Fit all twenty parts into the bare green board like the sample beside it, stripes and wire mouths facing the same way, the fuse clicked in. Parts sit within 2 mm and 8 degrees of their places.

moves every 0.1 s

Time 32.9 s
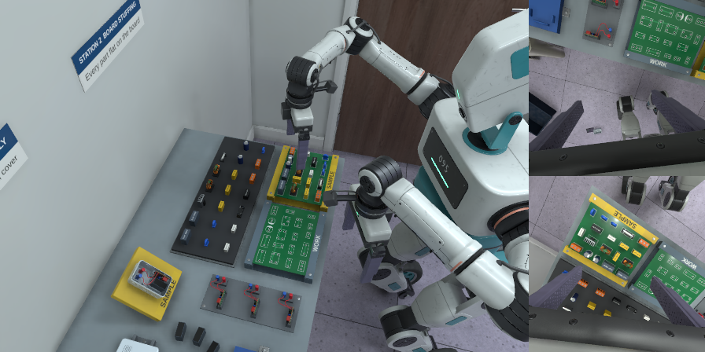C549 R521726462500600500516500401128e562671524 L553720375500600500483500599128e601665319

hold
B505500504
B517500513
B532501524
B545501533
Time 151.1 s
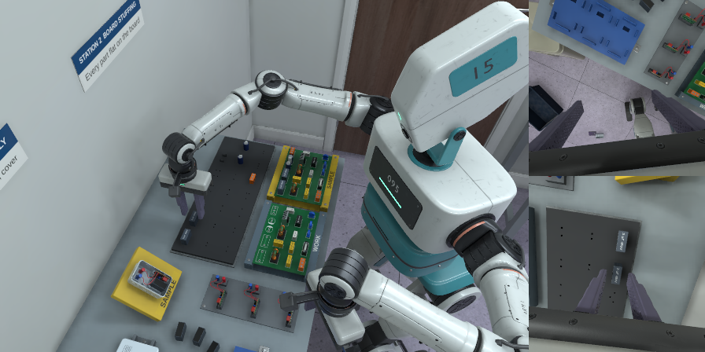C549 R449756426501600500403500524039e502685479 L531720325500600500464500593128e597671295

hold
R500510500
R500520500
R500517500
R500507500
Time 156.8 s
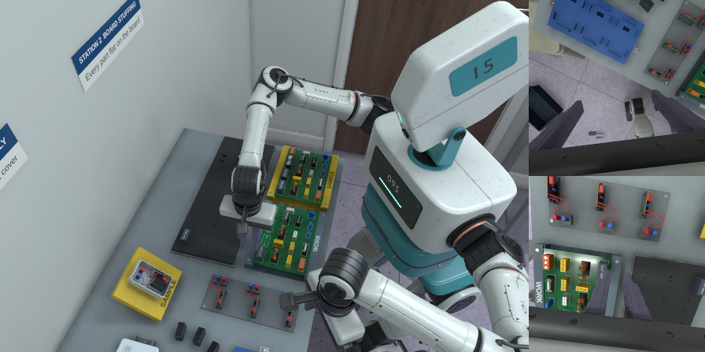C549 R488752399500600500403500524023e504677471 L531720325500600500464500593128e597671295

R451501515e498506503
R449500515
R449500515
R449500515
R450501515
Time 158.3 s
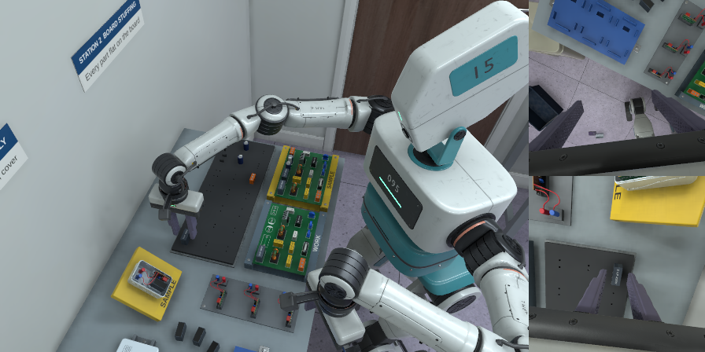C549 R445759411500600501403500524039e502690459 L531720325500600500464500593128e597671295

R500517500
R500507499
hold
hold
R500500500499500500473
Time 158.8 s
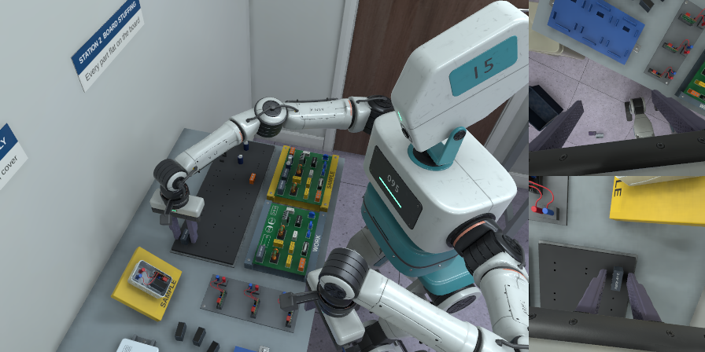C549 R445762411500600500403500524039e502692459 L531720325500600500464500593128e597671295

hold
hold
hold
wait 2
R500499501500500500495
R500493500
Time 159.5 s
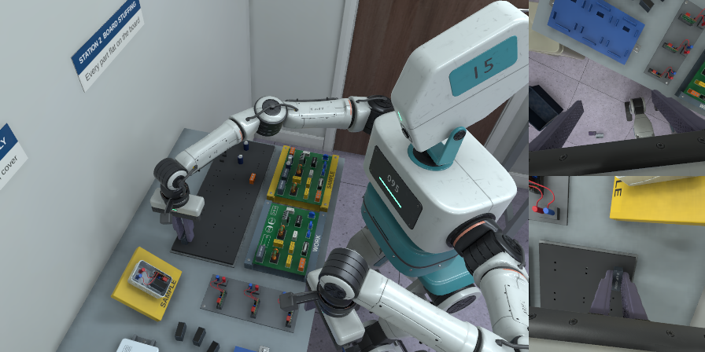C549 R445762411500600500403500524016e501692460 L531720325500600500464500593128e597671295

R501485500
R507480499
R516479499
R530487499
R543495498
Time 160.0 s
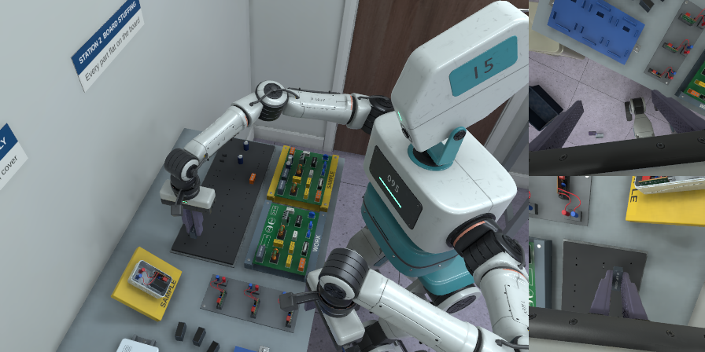C549 R455753410499600500403499524016e502685467 L531720325500600500464500593128e597671295

R551499497e504483530
R553500496
R554501497
R554500497
R553500496
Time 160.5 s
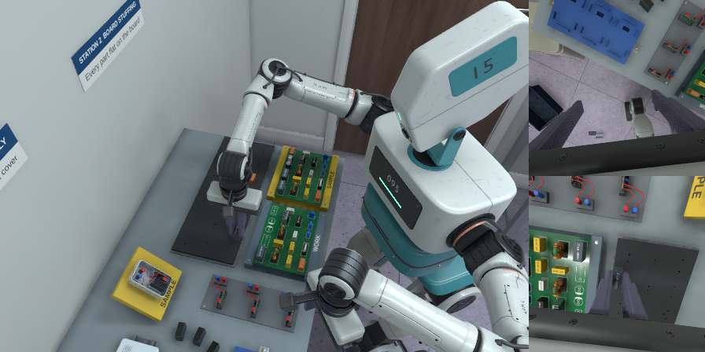C549 R484753409499600500403499524016e504678481 L531720325500600500464500593128e597671295

R551501496
R542502497
R530504498
R515508499
R505510499
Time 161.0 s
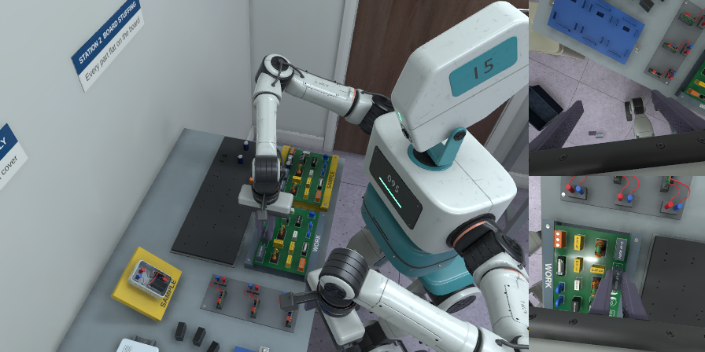C549 R501756409500600500403500524016e505676483 L531720325500600500464500593128e597671295

R501507500
hold
hold
hold
R499502499
R499503499
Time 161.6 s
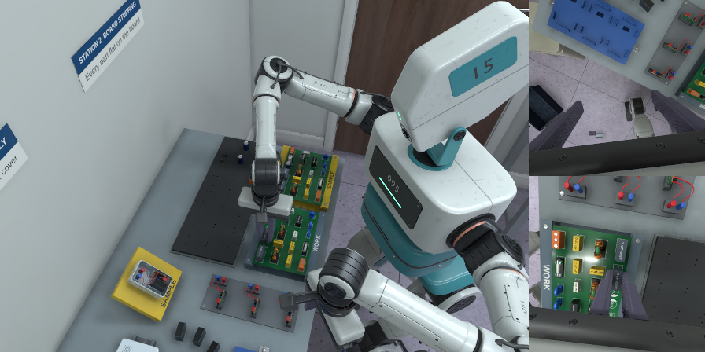C549 R501758408500600500403500524016e504677483 L531720325500600500464500593128e597671295

R500504499e500499497
R500505500e500499497
R500505500
R500504500
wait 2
R500502500500501500510
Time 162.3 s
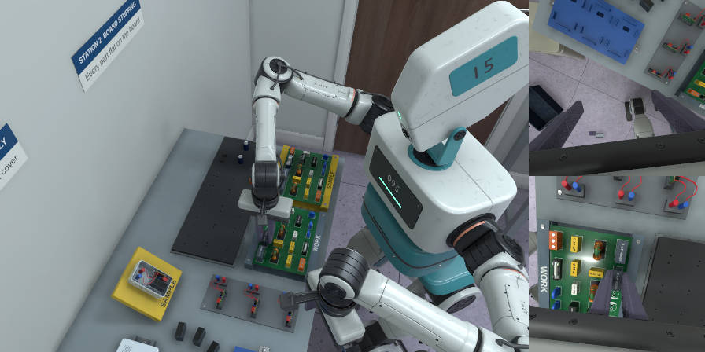C549 R500759408500600500403500524016e504677482 L531720325500600500464500593128e597671295

R500502500500501500507
hold
hold
hold
hold
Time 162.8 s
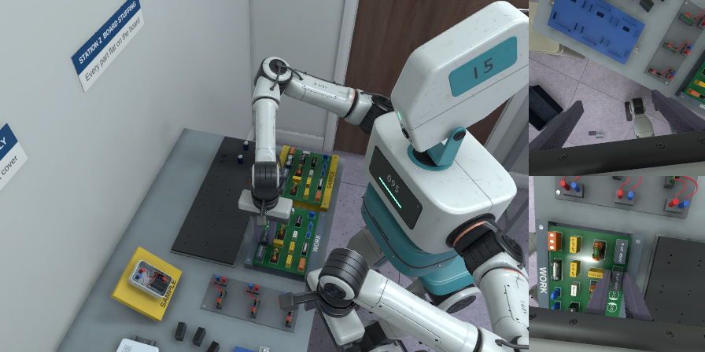C549 R500760408500600500403500525023e504677482 L531720325500600500464500593128e597671295

R500496500
R500490500
R500484501
R499483502
R498486506
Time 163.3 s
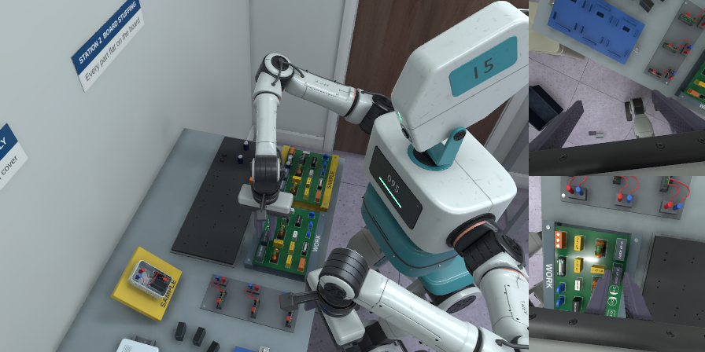C549 R500754409500600499403500525023e505675483 L531720325500600500464500593128e597671295

R496493517
R493498531501500500517
R489500543
R487500550e513505546
R487500553e517507547
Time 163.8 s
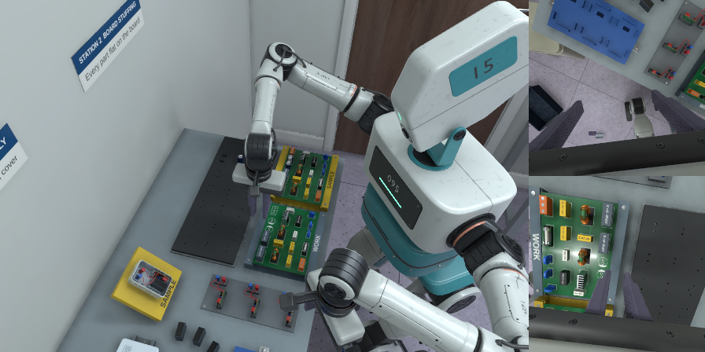C549 R495752427500600500403500525024e509676501 L531720325500600500464500593128e597671295

R487500553e519511545
R487500552e520513542
R487500553e522514539
R487500553e523514535
R487500552e524515532
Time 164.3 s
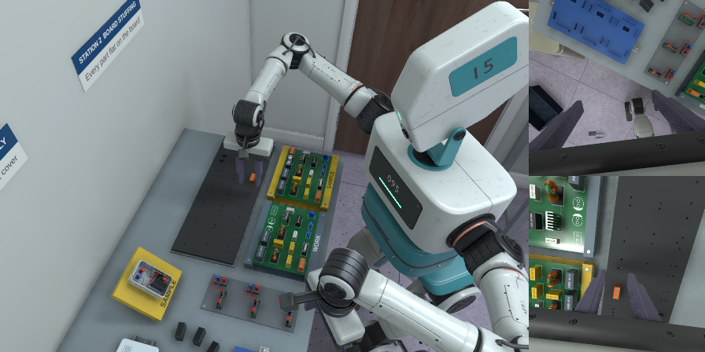C549 R487752456500600500403500525040e520684524 L531720325500600500464500593128e597671295

R486500552e524517529
R487501551e523517525
R488503548e520514519
R490505539e516511514
R494509524
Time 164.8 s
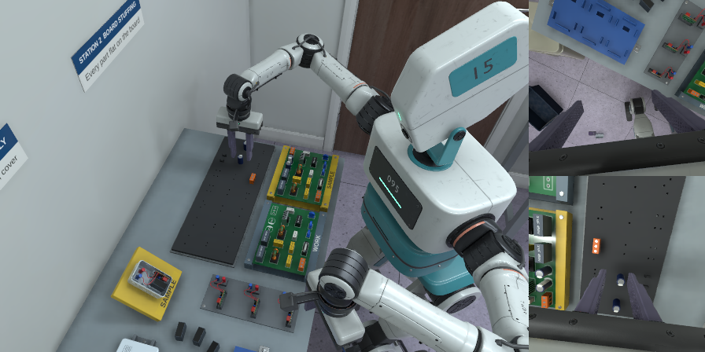C549 R480753483500600500403500525040e532692537 L531720325500600500464500593128e597671295

R496509512
R498505504
hold
hold
R500511500
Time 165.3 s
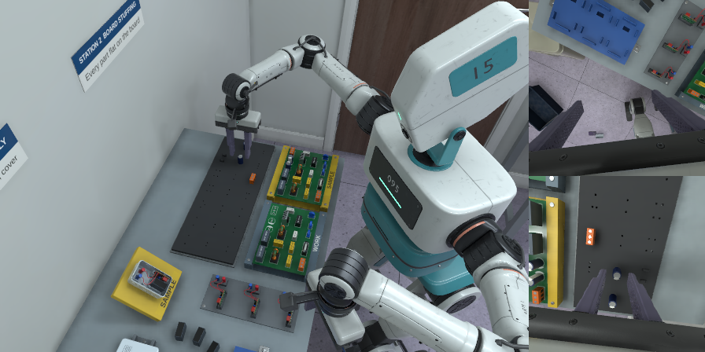C549 R479756486500600500403500525040e533694538 L531720325500600500464500593128e597671295

R500521500
R500517500
R500507500
R500502500
hold
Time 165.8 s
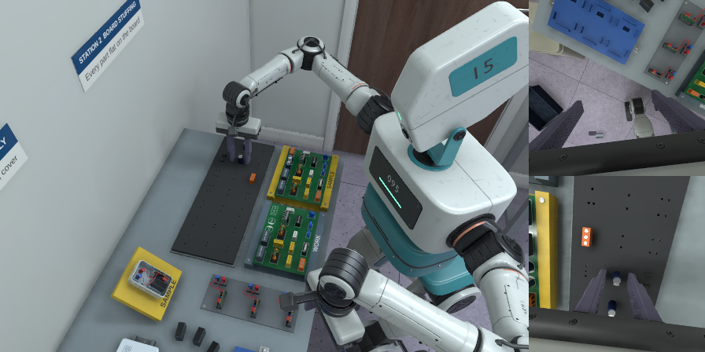C549 R479762486500600501403500525040e533695538 L531720325500600500464500593128e597671295

hold
R500500500499500500473
hold
hold
hold
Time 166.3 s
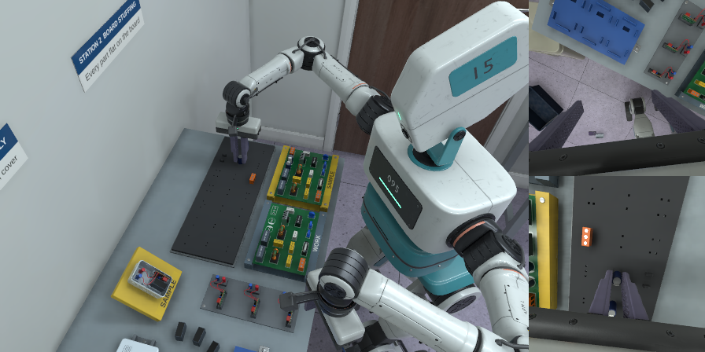C549 R479762486500600500403500525017e533695538 L531720325500600500464500593128e597671295

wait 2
R500496500501500500495
R500488500
R501482495
R504479488
R508483475
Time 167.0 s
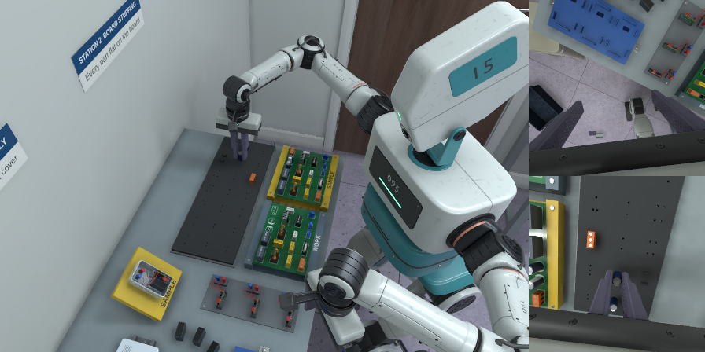C549 R480755483500600500403500525017e532693537 L531720325500600500464500593128e597671295

R513492462e486485487
R516499452
R517500449
R517500448
R517501447
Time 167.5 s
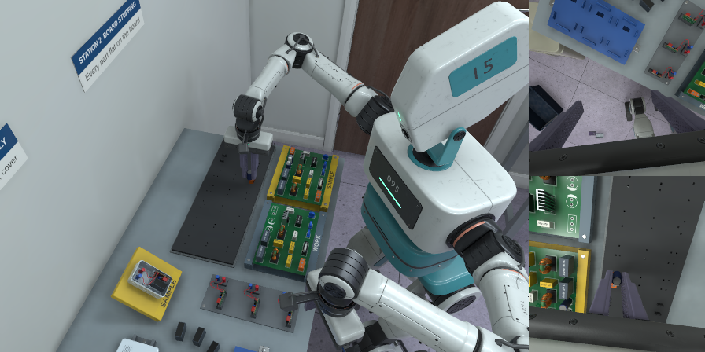C549 R489753458500600501403500525017e521685525 L531720325500600500464500593128e597671295

R517500447e477483465
R518500448e479482462
R517500448e481484460
R517500448
R515500453
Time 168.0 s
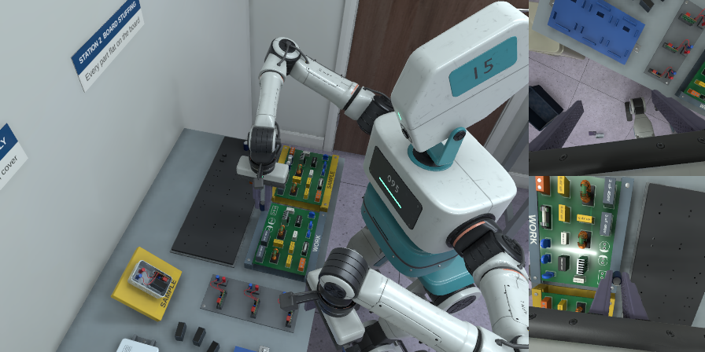C549 R499753429500600501403500525017e510676502 L531720325500600500464500593128e597671295

R512503464
R507506477
R503510490
R500509498
hold
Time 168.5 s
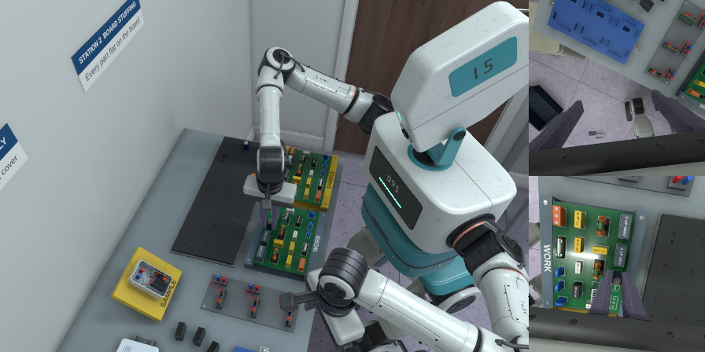C549 R503757418500600500403500525017e506676492 L531720325500600500464500593128e597671295

hold
R500500500
hold
R500501500
R500502500
R500503500
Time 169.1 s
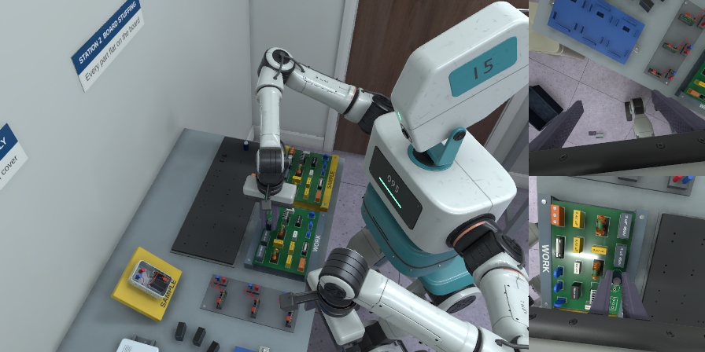C549 R503758418500600500403500525017e506676492 L531720325500600500464500593128e597671295

R500504500
R500505500
R500505499
hold
hold
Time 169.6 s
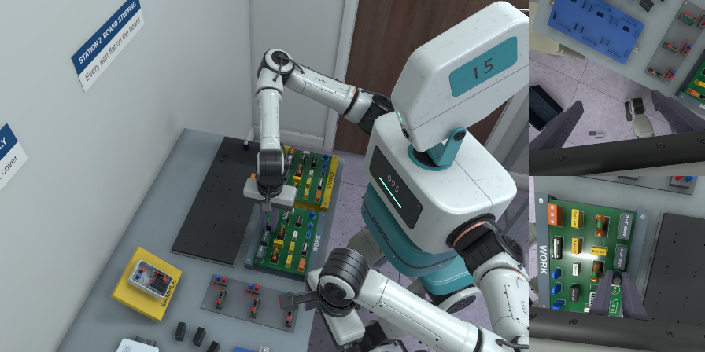C549 R503759418500600500403500525017e506677491 L531720325500600500464500593128e597671295

R500501500499500500510
R500501500499500500507
hold
hold
hold
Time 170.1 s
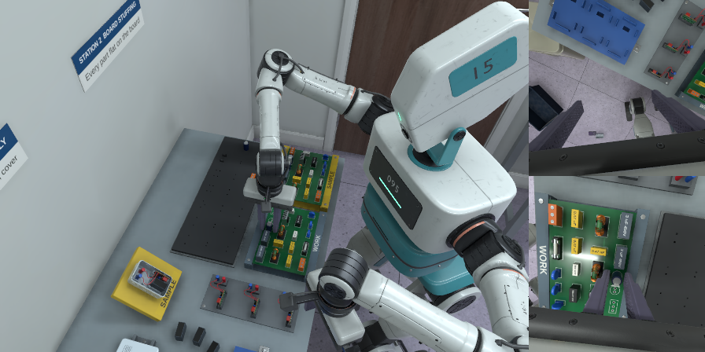C549 R503760418500600500403500525024e506677492 L531720325500600500464500593128e597671295

R500500500
hold
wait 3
R500492500
R500484500
R500482501
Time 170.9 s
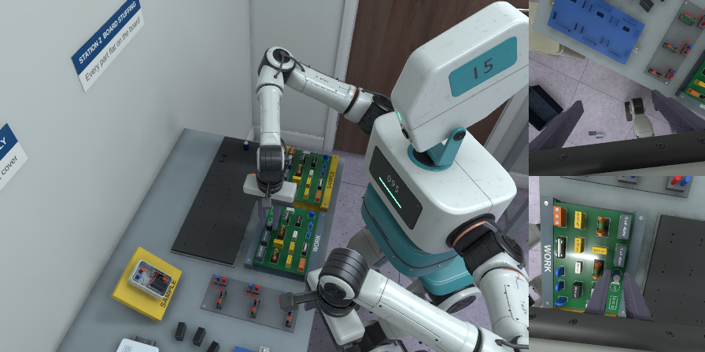C549 R503755418500600500403500525024e506676492 L531720325500600500464500593128e597671295

R499485504501503500500e505490503
R496491513500514500500
R495498524500527500516
R493501536500538500500
R491500543500546500500
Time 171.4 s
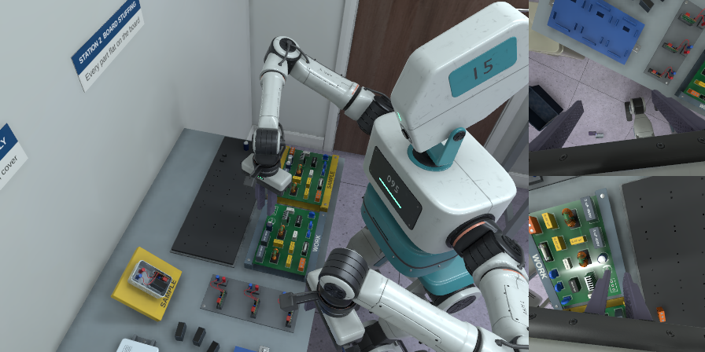C549 R500752431500600499425500566024e511674502 L531720325500600500464500593128e597671295

R490500546500549500500e519504539
R490500546501549500500e521504537
R490500546501549500500e522508535
R490500546501550500500e522512533
R490500546500550500500e523514531
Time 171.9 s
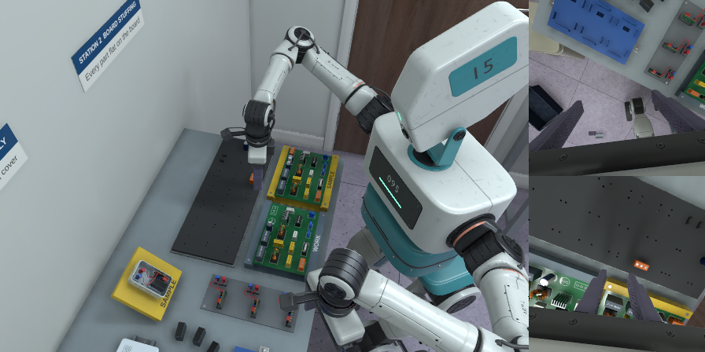C549 R494752456500600499511501599040e522679524 L531720325500600500464500593128e597671295

R490500545500549500500e522522529
R490500545501549500500e521525526
R490500546501550499500
R490499546501550500500
R490500546501549500500
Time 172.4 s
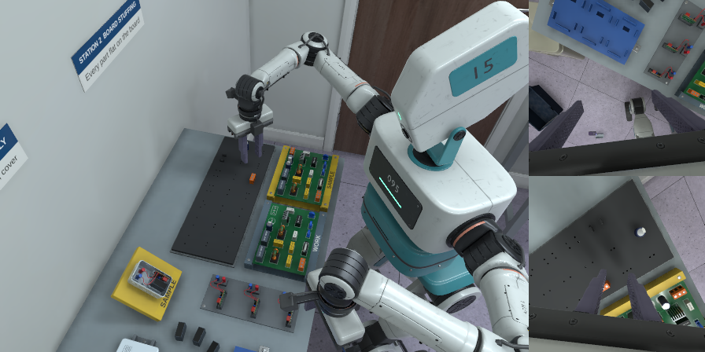C549 R488752482500600499588501548040e535692539 L531720325500600500464500593128e597671295

R490500546501549500500
R490500544501548500500
R492502536501539500500
R494504526501528500500
R496507514501516500500
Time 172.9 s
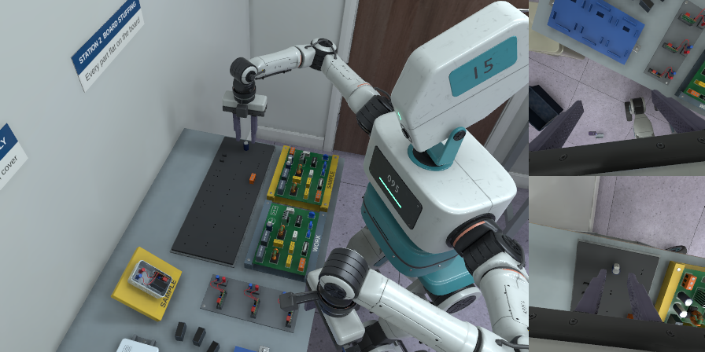C549 R483753501500600499597500477040e543700544 L531720325500600500464500593128e597671295

R499510505
R500507501
hold
R500500499500500500500
hold
R500502500
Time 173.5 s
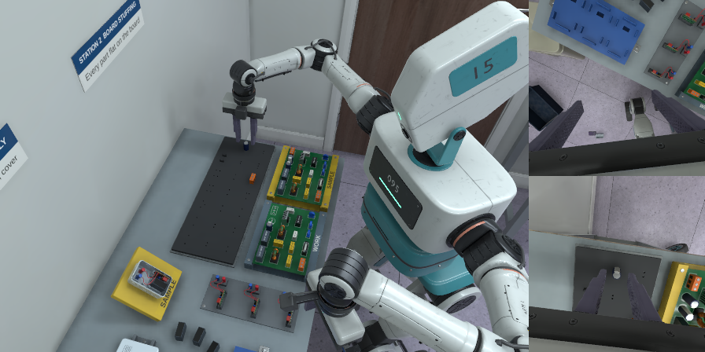C549 R483756501500600500597500475040e543701545 L531720325500600500464500593128e597671295

R500511500
R500520500
R500516500
R500507500
R500502500
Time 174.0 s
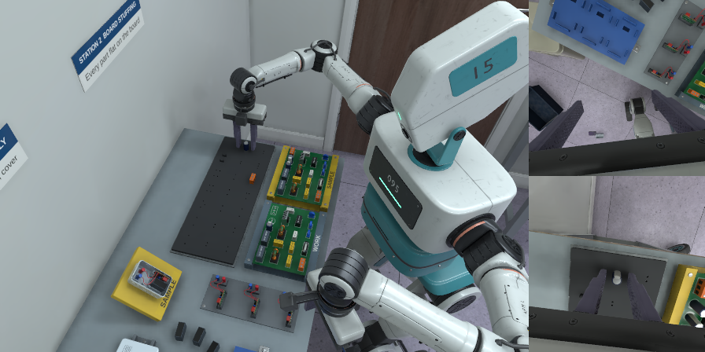C549 R483762501500600500597500475040e544702545 L531720325500600500464500593128e597671295

hold
hold
R500500500500500500473
hold
hold
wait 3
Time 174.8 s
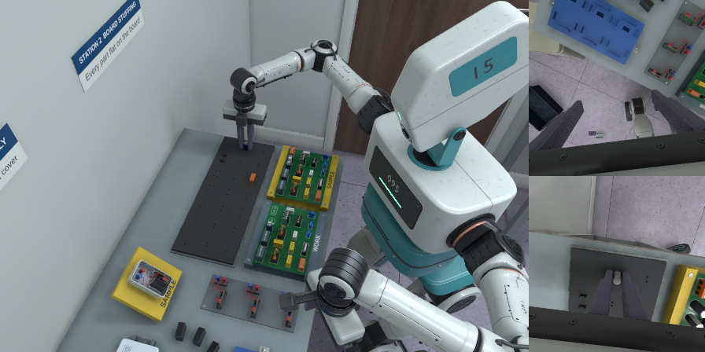C549 R483762502500600500597500475017e544702545 L531720325500600500464500593128e597671295

hold
hold
R500492500500500500495
R500484499500499500500
R501480493500493500500
R503480486500484500500
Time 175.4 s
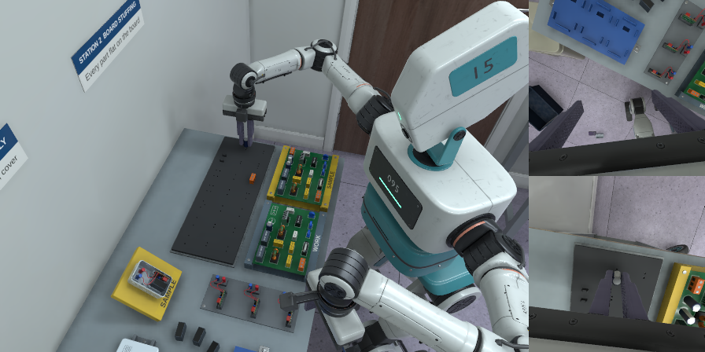C549 R483757500500600500598500480017e543701544 L531720325500600500464500593128e597671295

R507487476500471500500
R509495466500460500500
R510500460500454500500
R511500459500452500500e484483489
R511500459499451499500
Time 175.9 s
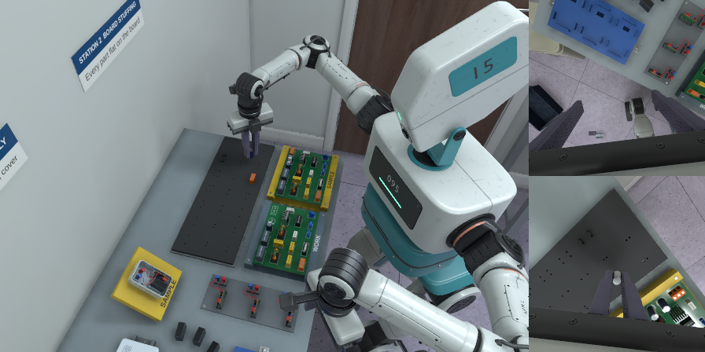C549 R489753482500600501585500552017e536694540 L531720325500600500464500593128e597671295

R510499459499451500500
R511501459499451500500
R511501459500451500500
R511500459499452500500e478483475
R511499458499452499500e479483475
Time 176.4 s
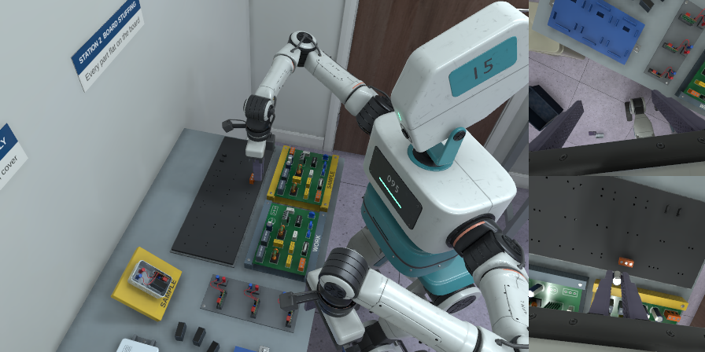C549 R495754459500600501507499600017e524685528 L531720325500600500464500593128e597671295

R510499459499451500500e479486472
R510500459499451500500e479489470
R511500459499451500500e480491468
R511501460499452500500
R510502462500455500500
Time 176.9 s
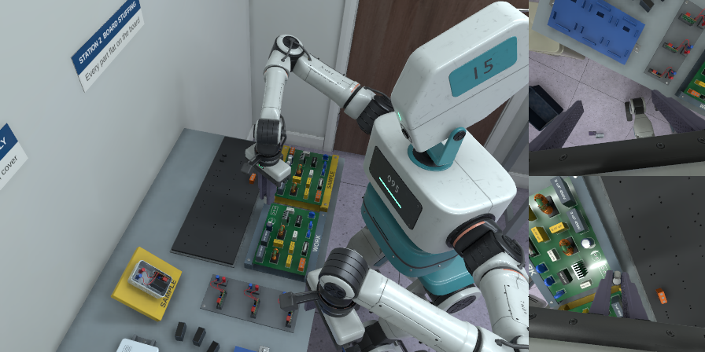C549 R502754436500600500423499564017e513679510 L531720325500600500464500593128e597671295

R508504466500460500500
R506508477499473500500
R503510488499486499500
R501506496499494499500
R500502499
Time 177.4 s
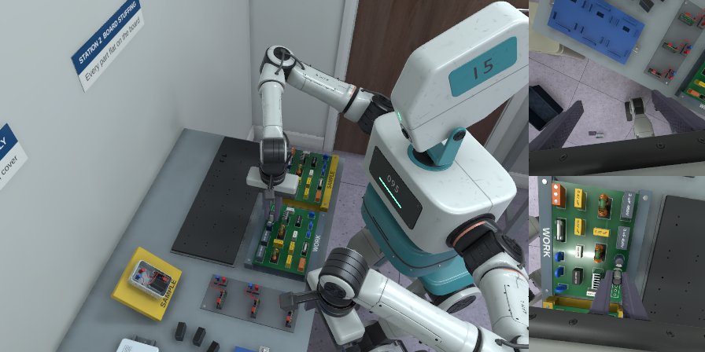C549 R505757426500600500403500525017e507680500 L531720325500600500464500593128e597671295

R500500500500500501500
hold
hold
R500501501
R500503501
